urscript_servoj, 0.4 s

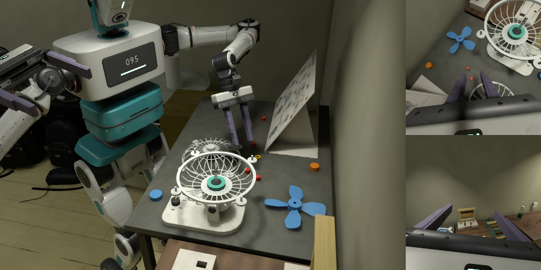R joints 30 60 40 137 -101 88 31, 414 -350 501, 96 22 -15, 20 -97 -14, 128. L joints 91 53 -92 124 -111 72 53, 475 154 141, 42 -17 -89, -38 -93 0, 43. Torso joints 353. Base. Camera 1047 -591 773, -60 59 -54, 73 68 -6
servoj([0.5288, 1.0551, 0.7014, 2.3945, -1.7665, 1.5434, 0.5463]) # right
rq_move(0) # right
servoj([1.5824, 0.9184, -1.5993, 2.1703, -1.9453, 1.2594, 0.9268]) # left
rq_move(170) # left
set_torso([0.353])
set_base([0.000, 0.000, 0.0000])

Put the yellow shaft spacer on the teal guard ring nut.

servoj([0.5243, 1.0494, 0.7043, 2.3982, -1.7698, 1.5452, 0.5442]) # right
servoj([1.4753, 0.8552, -1.6678, 2.2717, -2.2861, 1.5440, 1.6800]) # left
set_torso([0.354])
